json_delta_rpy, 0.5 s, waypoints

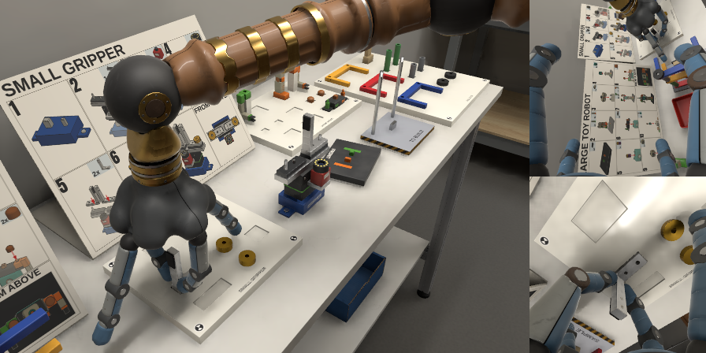R 697 142 892, 0 0 -100, -100 -6 0, 10, tips 0 -15 178, 125 0 173, 0 15 179, -125 0 173. L 659 499 1186, 51 -70 -50, -86 -48 -19, 195, tips 0 110 179, 110 0 179, 0 -110 179, -110 0 179. Camera 296 391 1387, 55 -60 -58, -75 -67 -1

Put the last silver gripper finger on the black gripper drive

{"right": {"position": {"x": 0.2, "y": -21.3, "z": 24.2}, "rotation": {"roll": 0.3, "pitch": 0.3, "yaw": -13.2}, "grip": 0.00, "thumb": {"thumb_x": 0.0, "thumb_y": 16.3, "thumb_z": -9.5}, "index": {"index_x": -4.8, "index_y": 0.0, "index_z": 2.8}, "middle": {"middle_x": 0.1, "middle_y": -22.3, "middle_z": -14.8}, "ring": {"ring_x": -4.9, "ring_y": 0.0, "ring_z": -3.6}}, "left": {"position": {"x": -0.1, "y": 0.3, "z": -0.1}, "rotation": {"roll": 0.0, "pitch": -0.1, "yaw": 0.0}}}
